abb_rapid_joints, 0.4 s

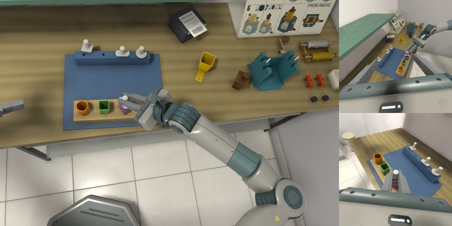R joints 74 43 -79 114 -101 43 1, 616 -11 982, 28 74 -62, 94 -35 0, 17. L joints 58 63 -13 142 -91 79 32, 492 230 1219, 64 -57 -51, -65 -76 4, 128. Torso joints 688. Base. Camera 318 -108 1773, 34 -7 -94, 22 -96 16
T_ROB_R: MoveAbsJ [74.5,42.6,-78.7,114.3,-101.0,43.5,1.1], vmax, fine, tool0;
T_ROB_R: g_MoveTo 16.7;
T_ROB_L: MoveAbsJ [58.0,63.3,-12.7,142.1,-90.8,78.7,32.4], vmax, fine, tool0;
T_ROB_L: g_MoveTo 128.0;
Set_torso [688.3];
Set_base [0.0,0.0,0.0];

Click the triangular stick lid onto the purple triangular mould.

T_ROB_R: MoveAbsJ [73.7,42.6,-78.9,113.9,-100.5,42.5,-0.3], vmax, fine, tool0;
T_ROB_R: g_MoveTo 8.9;
T_ROB_L: MoveAbsJ [58.1,63.3,-12.7,142.0,-90.8,78.7,32.4], vmax, fine, tool0;
Set_base [0.1,0.0,0.0];
